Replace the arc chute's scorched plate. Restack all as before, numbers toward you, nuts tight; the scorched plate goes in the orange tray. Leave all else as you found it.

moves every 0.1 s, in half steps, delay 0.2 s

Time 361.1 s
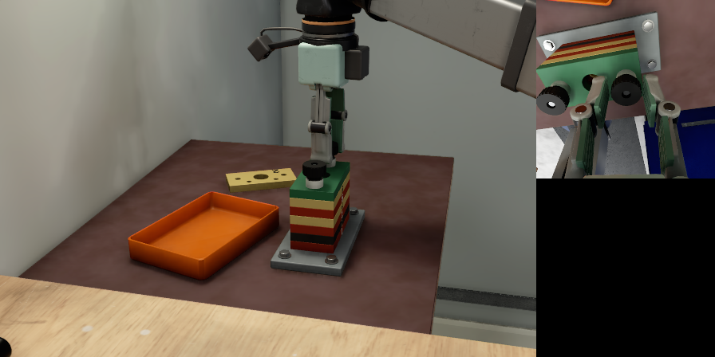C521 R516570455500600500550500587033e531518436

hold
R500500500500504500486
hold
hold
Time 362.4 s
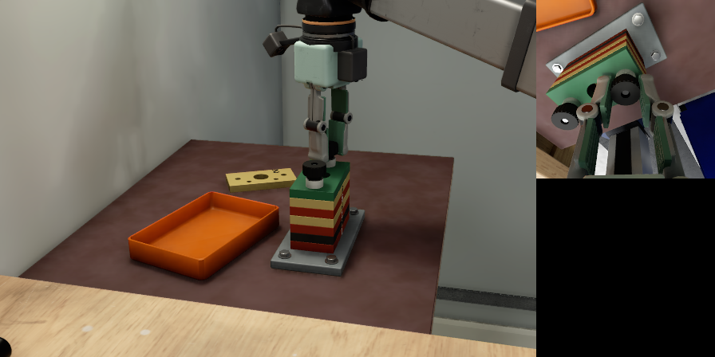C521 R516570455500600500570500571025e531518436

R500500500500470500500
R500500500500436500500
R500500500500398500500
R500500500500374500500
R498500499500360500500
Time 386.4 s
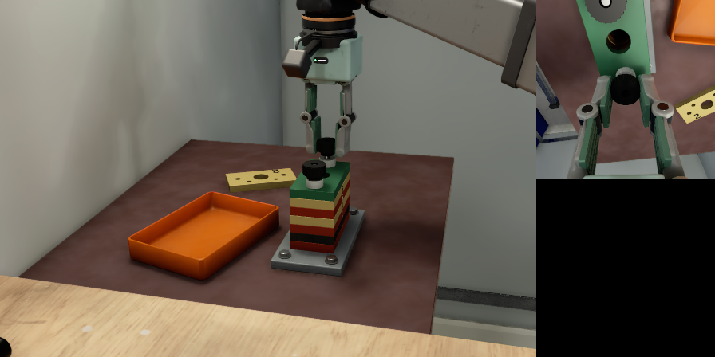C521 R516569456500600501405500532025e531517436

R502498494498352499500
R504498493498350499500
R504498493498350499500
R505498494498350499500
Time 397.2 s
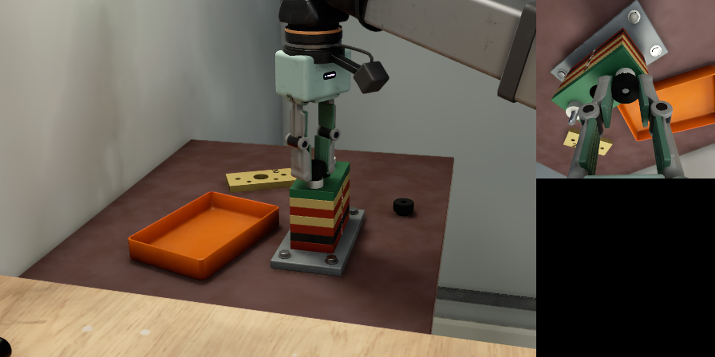C521 R510570439499600500429500429023e527518420

R505502491501348498500
R506502492501348498500
R506502492501350498500
R507502495501350498500
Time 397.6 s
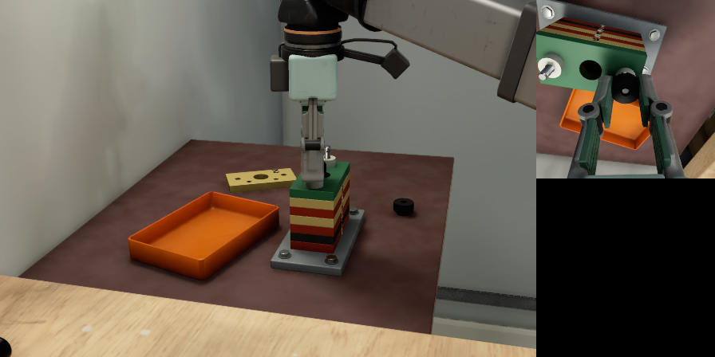C521 R510570438499600500505500400023e526518420

R507502495501350498500
R505502497501348498500
R505502497501348498500
R504502498501348498500
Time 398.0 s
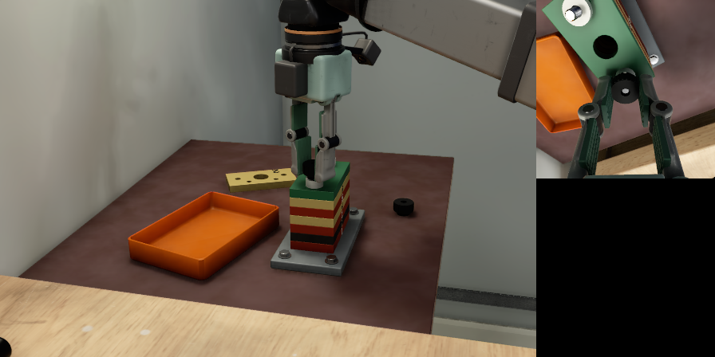C521 R510570438499600500577500437023e527518420

R504502498501352498500
R503502500500364500500
R501502498500384500510
R501502498502422501500
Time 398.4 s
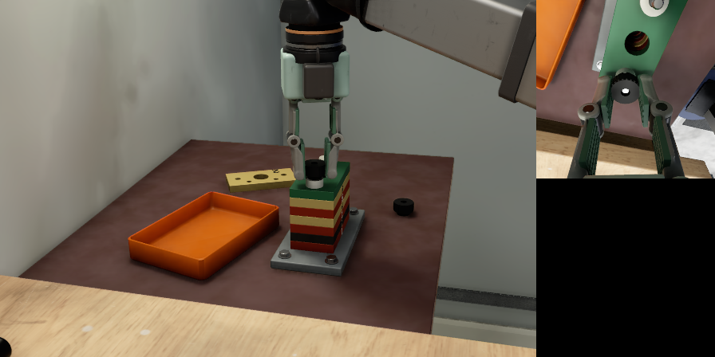C521 R510569438500600500599500514023e527518420

R500500500502458501500
hold
R500500500500500500500
R500500500500530500500
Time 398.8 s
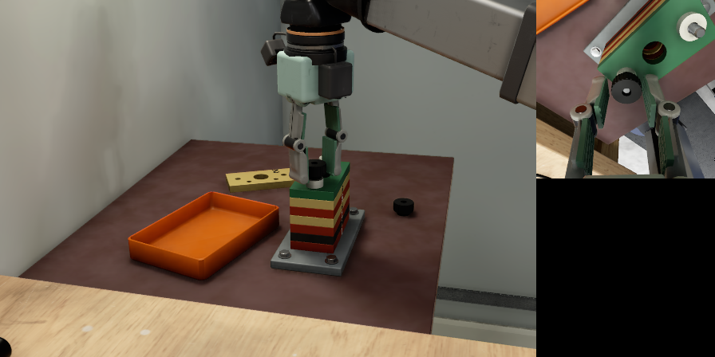C521 R511570437500600500584500554033e527518419

R500500500500562500500
R500500500500598500500
R500500500500624500500
R500500500500640500500
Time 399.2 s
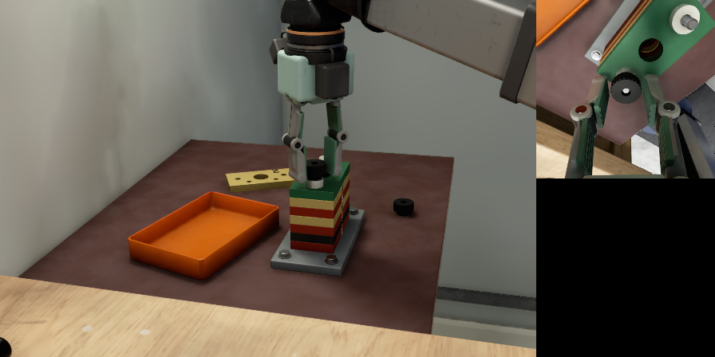C521 R511570437500600500593500537033e527518419

R500500500500646500500
R500500500498648499500
R500500500498650499500
R500500500500650500500
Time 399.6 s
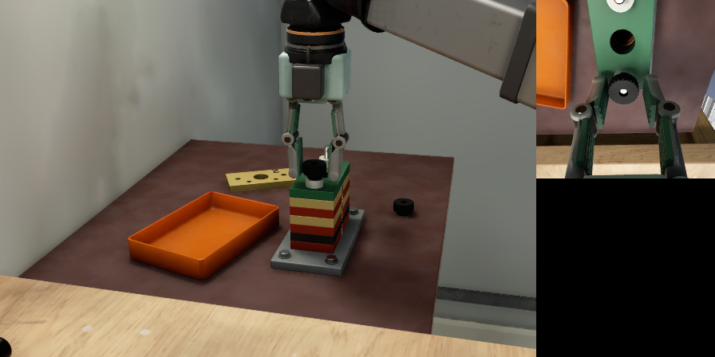C521 R511570437500600500593500462033e527518419

R500500500500650500500
R500500500500650500500
R500500500500650500500
R500500500500650500500
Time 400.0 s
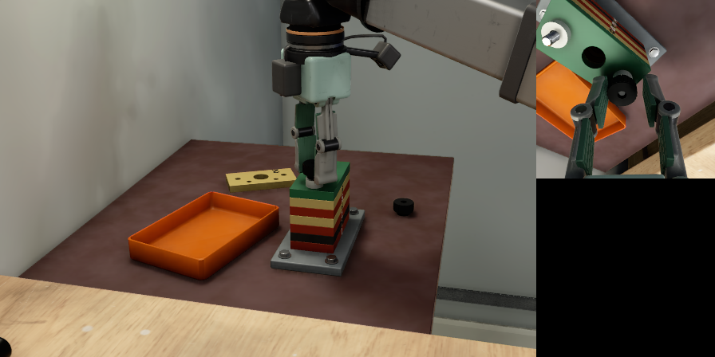C521 R511570437500600500544500410033e527518419

R500500500500648500500
R500500500500648500500
R500500500500648500500
R500500500500650500500
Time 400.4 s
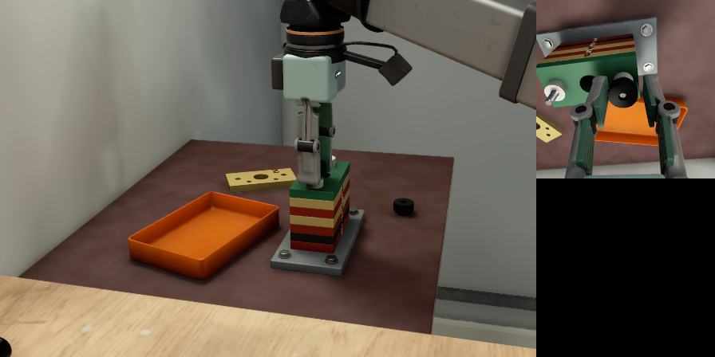C521 R511570437500600500462500407033e527518419

R500500500500650500500
R500500500500650500500
R500500500500650500500
R500500500500650500500
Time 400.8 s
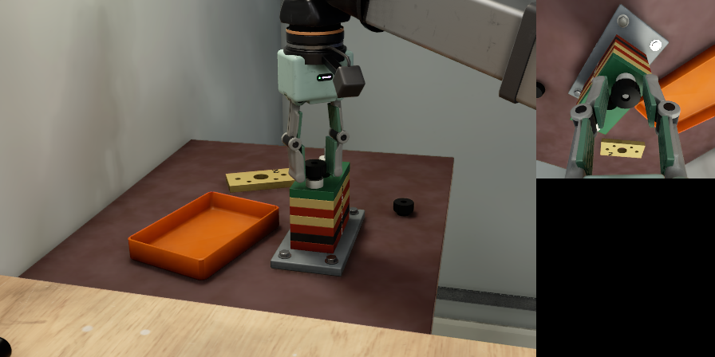C521 R511570437500600500403500476033e527518419

R500500500500650500500
R500500500500648500500
R500500500500648500500
R500500500500650500500
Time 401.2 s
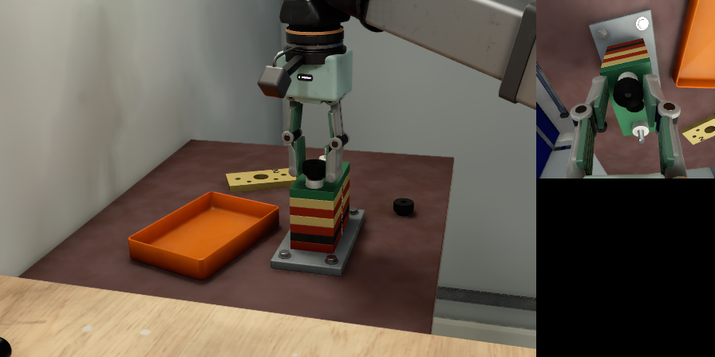C521 R511570437500600500417500556033e527518419

R500500500500650500500
R500500500500650500500
R500500500500646500500
R500500500500634500500
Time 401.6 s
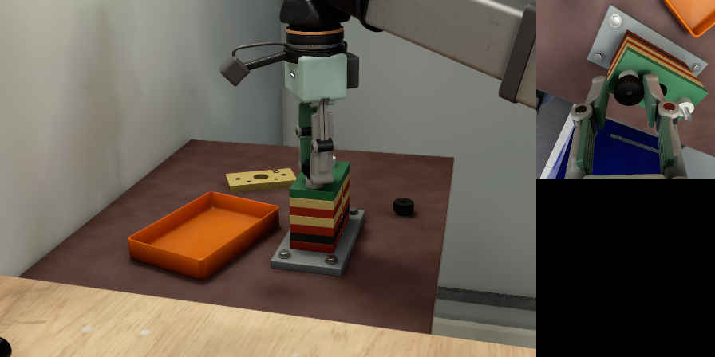C521 R511570437500600500475500597033e527518419

R500500500500614500500
R500500500500576500500
hold
hold
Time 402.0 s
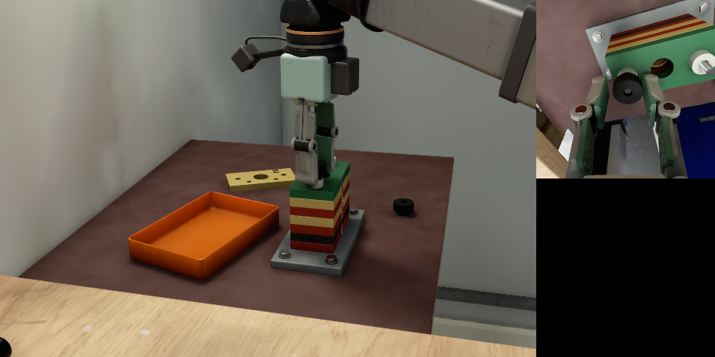C521 R511570437500600500555500584033e527518419

R500500500500504500486
hold
hold
hold
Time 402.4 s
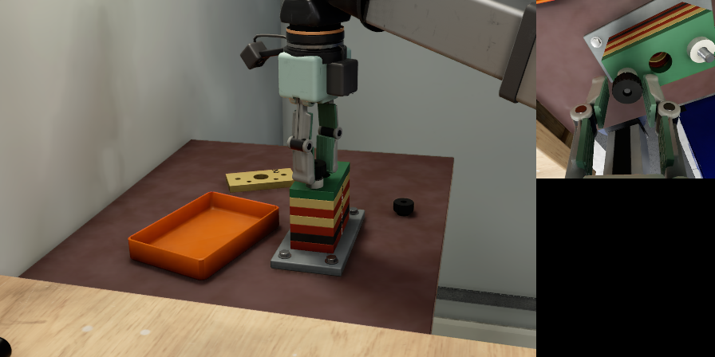C521 R511570437500600500564500577033e527518419

R498500499500500500500
hold
R498500499500500500493
R498500499500500500504
hold
